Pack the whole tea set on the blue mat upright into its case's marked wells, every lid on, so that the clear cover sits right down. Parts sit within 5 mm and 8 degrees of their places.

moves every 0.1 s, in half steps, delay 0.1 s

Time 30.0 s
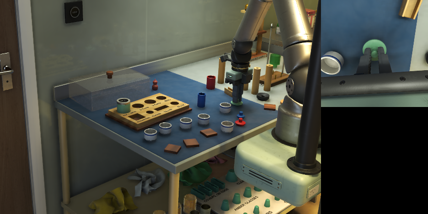C523 R580684701500600500573500568013e595553647

R498486499
R492470498
R473454491
R450444482
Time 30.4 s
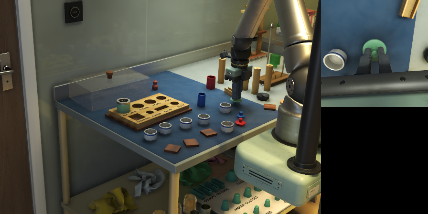C523 R578679700500600500573500568013e595552645

R431446476
R419454471
R411462469
R410470468
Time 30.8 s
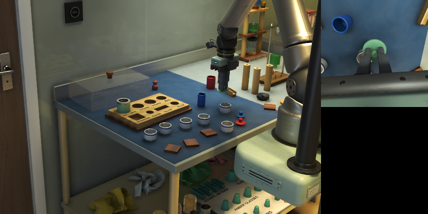C523 R562668695500600500573500568013e589546637

R408474467
R408476467
R408480467
R406482466
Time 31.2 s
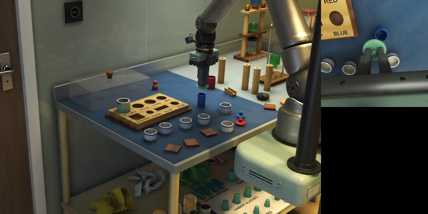C523 R541662688500600500573500568013e581545631

R406484466
R406486466
R405490468
R405492468
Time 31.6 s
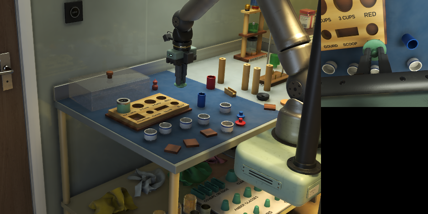C523 R520659680500600500573500568013e572546628

R406492466
R406494466
R405498468
R406502466
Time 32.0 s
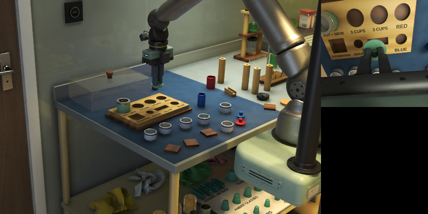C523 R498657673500600500573500568013e562551626

R406508466
R408512467
R421520472
R440526479
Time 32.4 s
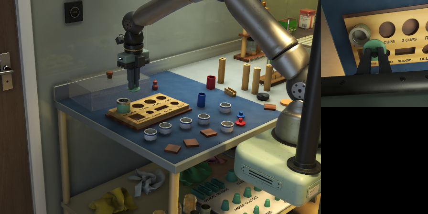C523 R478659666500600500573500568013e549560625

R465526489
R487522495
R498512499
hold
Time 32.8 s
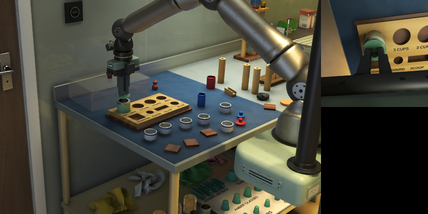C523 R471665664500600500573500568013e543567625

hold
R500506500
R499514502
R499516502
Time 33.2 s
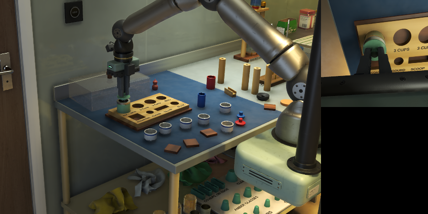C523 R471666664500600500573500568013e543567625

R502514501
R503512499
hold
R500502500
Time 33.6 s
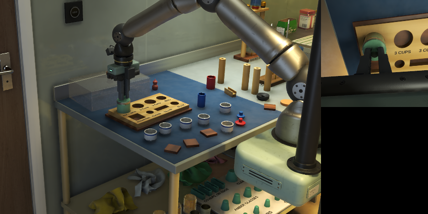C523 R471669664500600500573500568013e542568626

hold
hold
R500502500500500500510
hold
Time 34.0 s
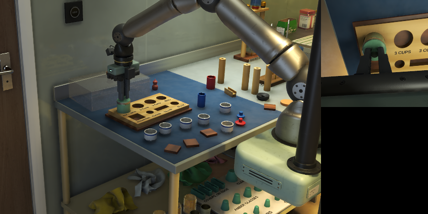C523 R471669664500600500573500568013e542568626

hold
hold
R500490500
R500476500
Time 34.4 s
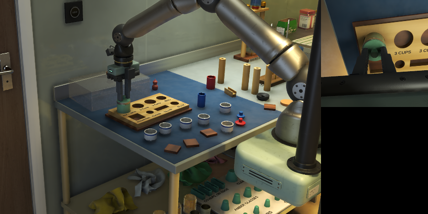C523 R471669664500600500573500568023e542569626

R502464504
R507458508
R524462523500504500500
R550474545500506500500
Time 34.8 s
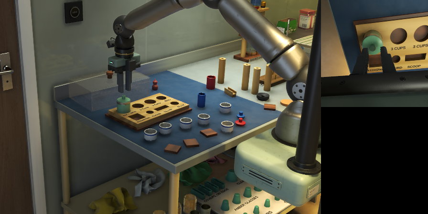C523 R473661665500600500573500568023e544565625

R567484564500508500500
R576490572500510500500
R578494573500510500500
R578496576500510500500
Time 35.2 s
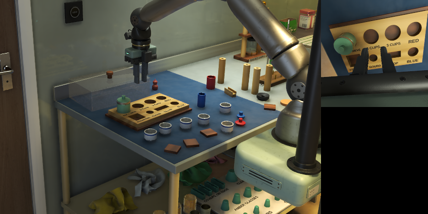C523 R488657680500600500578500563023e552560629

R578498576500510500528
R578500576500510500500
R577504575500510500500
R577504575500510500500
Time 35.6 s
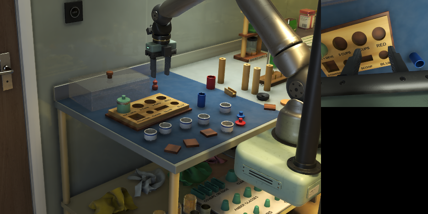C523 R506657696499600500583500556051e561559636

R578504576501510498500
R578506576501510498500
R577508575500510500500
R578510573500510500500
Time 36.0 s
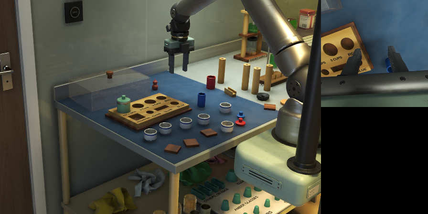C523 R521658711500600500586500551051e568561643

R579512574500510500500
R577512575500510500500
R577516575500510500500
R578520573500510500500
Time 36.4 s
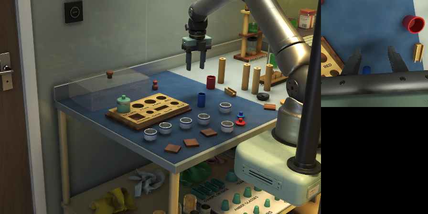C523 R541661729500600500590500543051e575566652

R571526569500508500500
R561530559500508500500
R543530541501506498500
R522528522503504499500
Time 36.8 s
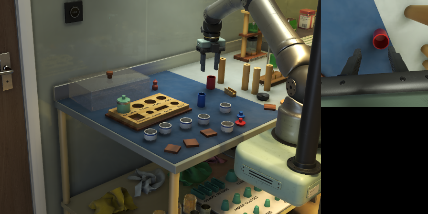C523 R557667743500600499593500537051e581576662

R507520508
R502510501500502500500
hold
hold
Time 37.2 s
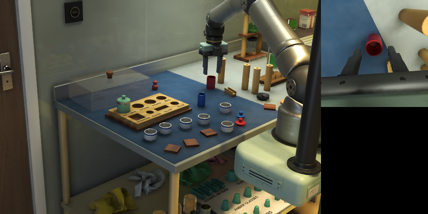C523 R558671745500600500594500535051e582580664

hold
R500516500
R498532499
R498534499
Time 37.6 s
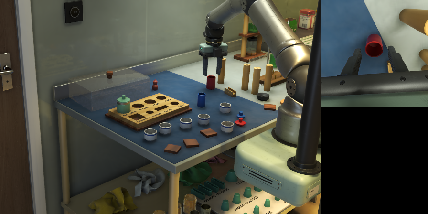C523 R558672745500600500594500535051e582580664

R498526499
R500516500
R500508500
hold
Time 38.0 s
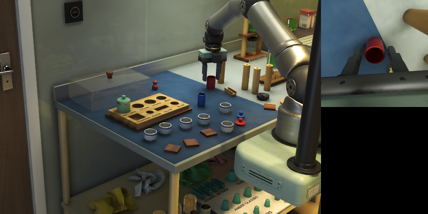C523 R558678745500600500594500535051e581583665

hold
R500500500500500500481
hold
hold
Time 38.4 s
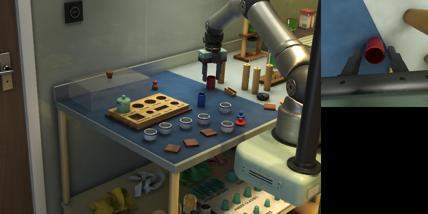C523 R558678745500600500594500535038e581583665

hold
R498492499
R498482496
R484470484
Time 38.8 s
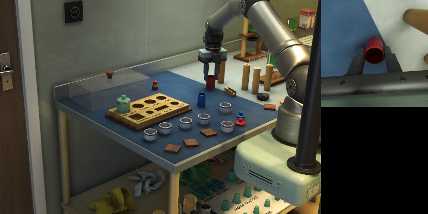C523 R558678745500600500594500535036e581583665

R463464464
R444464449
R433470440
R431478436
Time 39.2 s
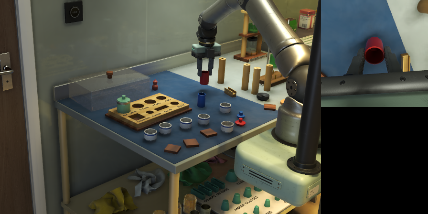C523 R548669736500600500594500535036e578575660

R430482434
R430486434
R428488433
R428492433
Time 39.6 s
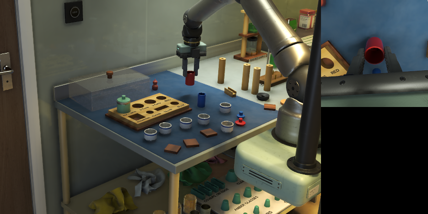C523 R532666722500600500594500535036e571567651

R429494435
R429496435
R429498435e475490471
R438504440
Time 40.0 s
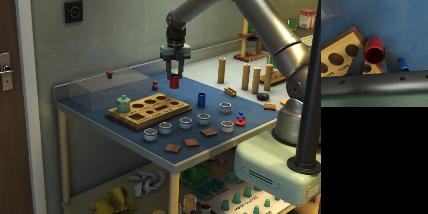C523 R518665709500600500594500535036e563563643

R448512451
R464516467
R484516484
R494512494
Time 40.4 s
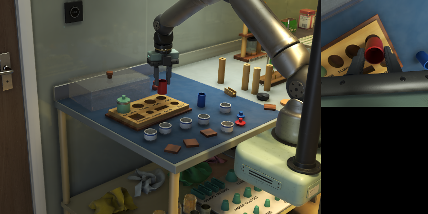C523 R506667698500600500594500535036e558564639

R498506499
hold
hold
hold
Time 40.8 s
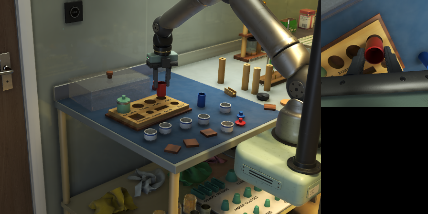C523 R505669697500600500594500535036e557564639

R500506500
R502514501
R502520501
R500522500
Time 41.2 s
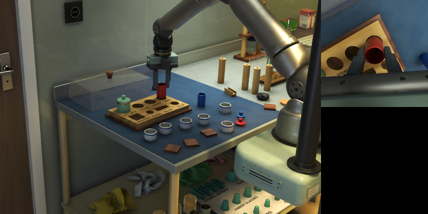C523 R506671697500600500594500535036e557565639

R500520500
R500516500
R500510500
R500506500
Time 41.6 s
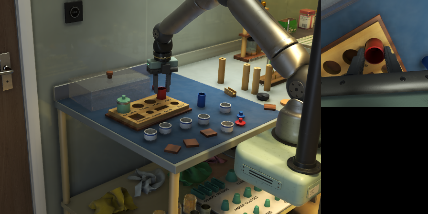C523 R506675697500600500594500535036e556567641

hold
hold
R500502500500500500510
hold
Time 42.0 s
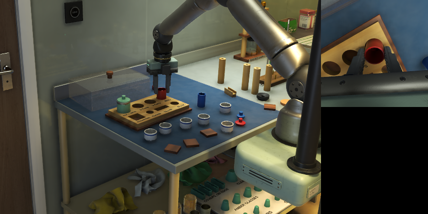C523 R506675697500600500594500535036e556567641

hold
hold
R500496500
R499486502
